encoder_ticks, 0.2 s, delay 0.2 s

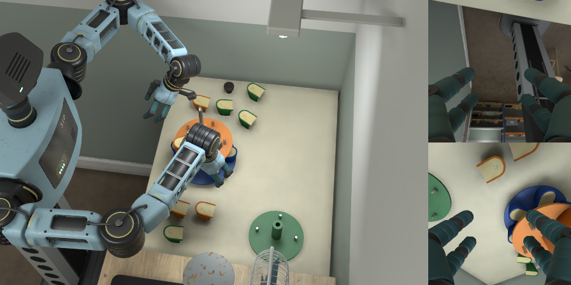R joints 89 4 -90 73 -89 81 100, 487 84 201, 2 15 -99, -86 51 6, 60, tips 19 -38 131, 19 38 131, -19 39 131, -19 -39 131. L joints 73 79 -80 125 -70 104 -33, 267 286 196, -52 -9 -85, 17 -99 1, 56, tips 18 36 131, 19 -36 131, -19 -36 131, -19 36 131. Torso joints 759. Base. Camera 671 -664 1537, -12 53 -84, 99 16 -4
3061,2090,1023,2879,1034,2966,3189,60,19,-38,131,19,38,131,-19,39,131,-19,-39,131,2874,2949,1139,3465,1252,3231,1676,56,18,36,131,19,-36,131,-19,-36,131,-19,36,131,759,0,0,2048

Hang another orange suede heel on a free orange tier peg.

3036,2172,1016,2786,1024,2936,2904,60,19,-38,131,19,38,131,-19,39,131,-19,-38,131,2881,2701,1065,3588,1031,3268,1465,56,18,36,131,19,-36,131,-19,-36,131,-19,36,131,759,0,0,2048
